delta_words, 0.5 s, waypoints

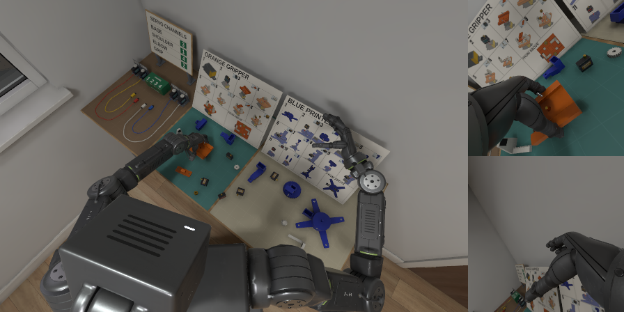R 242 656 397, -89 12 45, 40 -29 87, 81, tips 13 -10 103, 18 89 104, 3 90 105, -11 90 102, -24 88 86. L -189 996 523, 2 100 0, -61 2 -79, 69, tips 12 1 105, 19 -81 107, 5 -80 106, -9 -36 47, -19 -35 43. Base. Camera 1049, -3 90 43, 100 4 0

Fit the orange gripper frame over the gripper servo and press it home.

R away 1 L right 0 open 6t500504499i500497500m500496500r500500500l500500500 B500500500
